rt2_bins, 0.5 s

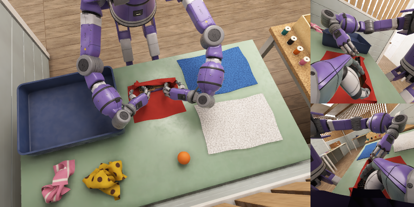R 433 -98 69, -82 0 -57, 0 100 0, 43, tips 15 18 124, 21 76 125, 4 76 125, -13 76 122. L 439 87 61, -82 0 -58, 0 100 0, 43, tips 15 -18 124, 21 -76 125, 4 -76 125, -13 -77 122. Base. Camera 899 -129 1040, -36 10 -93, 25 97 1

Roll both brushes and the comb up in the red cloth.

0 151 125 132 128 67 128 133 128 128 128 128 128 128 128 128 128 128 128 128 149 131 133 128 69 127 135 128 128 128 128 128 128 128 128 128 128 128 128 128 128 128
